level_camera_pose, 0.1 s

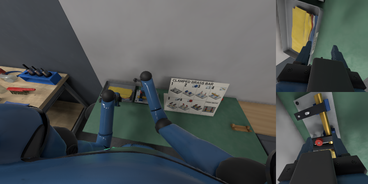R 65 644 462, 7 98 17, -28 18 -94, 56. L -155 648 370, 5 93 37, -6 37 -93, 58. Base. Head 9 54. Camera 1621, 0 81 58, 100 0 0
R516661365507598517472518406056 L461662343505593537494537407058 B500500500 E500500

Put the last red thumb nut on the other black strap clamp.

R518661363506598520486520403056
